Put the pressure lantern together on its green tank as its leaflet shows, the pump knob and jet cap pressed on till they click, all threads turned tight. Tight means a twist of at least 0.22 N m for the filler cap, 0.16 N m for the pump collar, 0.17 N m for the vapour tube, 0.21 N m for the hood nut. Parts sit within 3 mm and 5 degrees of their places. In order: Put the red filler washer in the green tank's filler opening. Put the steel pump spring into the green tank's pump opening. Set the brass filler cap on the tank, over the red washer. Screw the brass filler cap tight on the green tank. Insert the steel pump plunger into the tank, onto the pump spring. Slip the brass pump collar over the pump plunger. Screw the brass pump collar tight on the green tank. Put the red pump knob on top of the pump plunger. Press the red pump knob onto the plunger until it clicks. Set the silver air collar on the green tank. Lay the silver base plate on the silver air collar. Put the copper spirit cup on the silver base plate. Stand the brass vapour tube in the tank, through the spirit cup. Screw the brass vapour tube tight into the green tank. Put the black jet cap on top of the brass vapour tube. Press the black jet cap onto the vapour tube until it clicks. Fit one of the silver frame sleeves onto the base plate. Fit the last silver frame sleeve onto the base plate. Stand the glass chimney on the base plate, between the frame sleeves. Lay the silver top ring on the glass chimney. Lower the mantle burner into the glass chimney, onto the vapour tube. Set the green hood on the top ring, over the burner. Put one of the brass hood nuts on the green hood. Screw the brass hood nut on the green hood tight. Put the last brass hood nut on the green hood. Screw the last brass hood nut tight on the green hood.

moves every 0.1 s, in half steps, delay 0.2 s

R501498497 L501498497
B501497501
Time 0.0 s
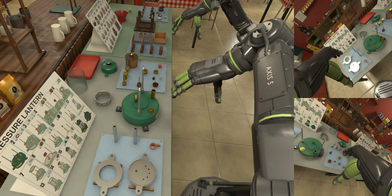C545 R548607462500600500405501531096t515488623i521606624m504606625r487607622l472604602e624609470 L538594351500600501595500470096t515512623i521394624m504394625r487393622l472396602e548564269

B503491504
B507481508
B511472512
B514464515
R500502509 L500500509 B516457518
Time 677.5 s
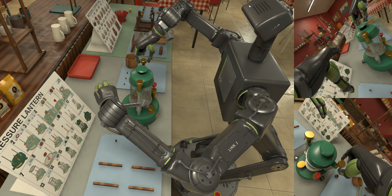C545 R500633446501600502400501491018t512524624i517569626m507545570r490542563l479540557e549601518 L471640381489593536529538412096t515524616i521382617m504382618r488381614l472386595e542633311

Rt503510499i499490498
Rt509512499i494488497
Rt509512499i493489497
Rt511508500i495492498
R502500500t511507499i494492497
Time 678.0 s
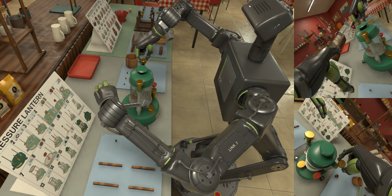C545 R500633446501600502400501491003t500534624i530558625m507545570r490542563l479540557e549601518 L471640381489593536529538412096t515524616i521382617m504382618r488381614l472386595e542633311

Rt512507498
Rt513508497i494492496
Rt513509497i494492496
Rt513511497i493491496
Rt512512497i494490497
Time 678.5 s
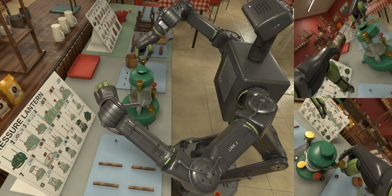C545 R500633445501600501400501491007t503531624i525560626m507545570r490542563l479540557e549601518 L471640381489593536529538412096t515524616i521382617m504382618r488381614l472386595e542633311

Rt511513497i496489497
hold
Rt501498500i498502500
Rt499495500i499505500
Rt497495499i501504499
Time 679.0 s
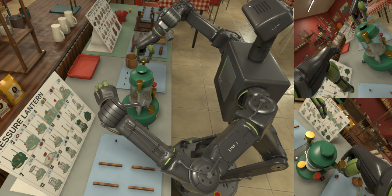C545 R500633445501600501400501491012t515528625i516565626m507545570r490542563l479540557e549601518 L471640381489592536529538412096t515524616i521382617m504382618r488381614l472386595e542633311

Rt492498499i506502499
Rt487503500i512497500
Rt485507500i514494500
Rt490508500i509492500
Rt499509499i502491499
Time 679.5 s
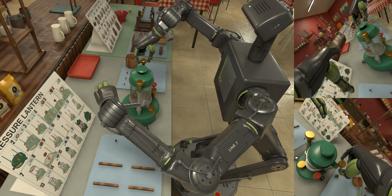C545 R500633445501600502400501491018t510524624i520569625m507545570r490542563l479540557e549601518 L471640381489593536529538412096t515524616i521382617m504382618r488381614l472386595e542633311

Rt507511499i496489498
Rt510512499i493488497
R502498502t511508500i495492498
Ri495492497
Rt511508499i494492497
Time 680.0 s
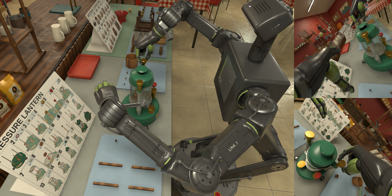C545 R500633445501600501400501491003t500534624i529558625m507545570r490542563l479540557e549601518 L471639381489593536529538412096t515524616i521382617m504382618r488381614l472386595e542633311

Rt512508498
Rt512509497i493492496
Rt513510497i494491496
Rt512511496i494490496
Rt511513496i496489496
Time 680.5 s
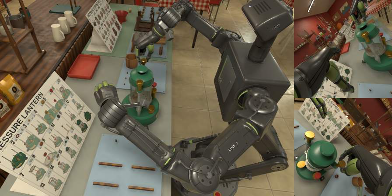C545 R500633445501600501400501491008t505530624i524561626m507545570r490542563l479540557e549601518 L471640381489592536529538412096t515524616i521382617m504382618r488381614l472386595e542633311

Rt509513496i497488496
Rt503499500i497501500
Rt502496500i499504500
Rt500496500i500504500
Rt495497500i504502500
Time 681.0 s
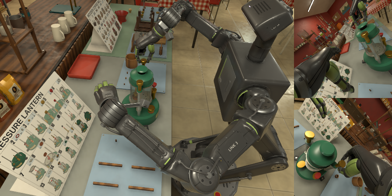C545 R500633445501600501400501491012t514528624i516565626m507545570r490542563l479540557e549601518 L471640381489593536529538412096t515524616i521382617m504382618r488381614l472386595e542633311

Rt489501500i510499500
Rt485505500i514495500
Rt487508500i512493500
Rt495509499i505492499
Rt504511499i498490498
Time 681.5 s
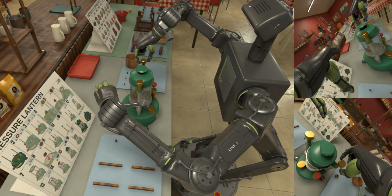C545 R500633445501600502400501491016t504525624i525567626m507545570r490542563l479540557e549601518 L471640381489593536529538412096t515524616i521382617m504382618r488381614l472386595e542633311

Rt510512499i494487497
Rt511508500i494491498
Rt511507499
Rt511507499i494492497
Rt511508498i494492496
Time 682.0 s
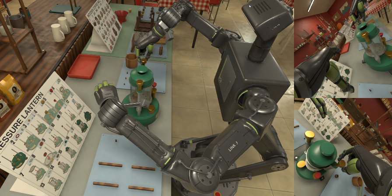C545 R500633446501600501400501491003t500534624i529558625m507545570r490542563l479540557e549601518 L471639381489593536529538412096t515524616i521382617m504382618r488381614l472386595e542633311

Rt512509498i494492496
Rt512510497i494491496
Rt512511496i494490496
Rt512512496i495489496
Ri496488496
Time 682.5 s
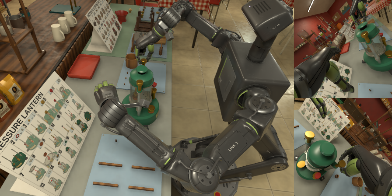C545 R500633445501600501400501491009t506530624i523563626m507545570r490542563l479540557e549601518 L471640381489593536529538412096t515524616i521382617m504382618r488381614l472386595e542633311

Rt504500500i497501500
Rt502497500i499503500
Rt501495500i500504500
Rt498497500i503503500
Rt492499500i508500500
